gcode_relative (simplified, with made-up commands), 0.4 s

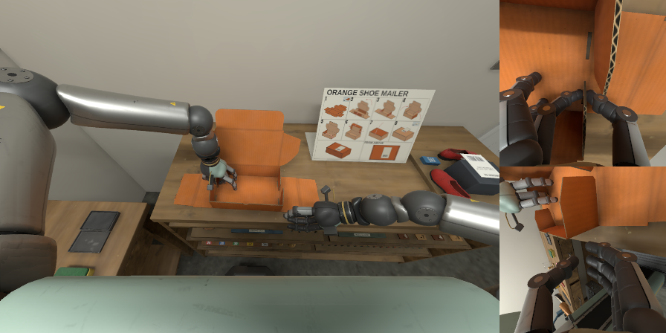R 320 -133 66, 13 80 -59, -9 -58 -81, 10, tips 0 -15 145, 23 13 147, 0 13 147, -23 13 147. L 485 126 19, 5 -1 -100, 5 100 -1, 0, tips 0 12 142, 23 -69 146, 0 -5 145, -23 -65 147. Base. Head 0 53. Camera 126 -2 595, 60 0 -80, 0 -100 0

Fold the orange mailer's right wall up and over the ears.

T1 G91 G1 X24.0 Y-75.6 Z0.5 A-10.8 B1.1 C12.2 S31.3
T1 M100 (thumb) 0.0 -11.7 0.0
T1 M100 (index) 0.0 11.6 -0.2
T1 M100 (middle) 0.0 12.0 0.0
T1 M100 (ring) 0.0 12.2 -0.1
T2 G91 G1 X0.0 Y0.0 Z0.0 A0.0 B0.0 C0.0 S6.2
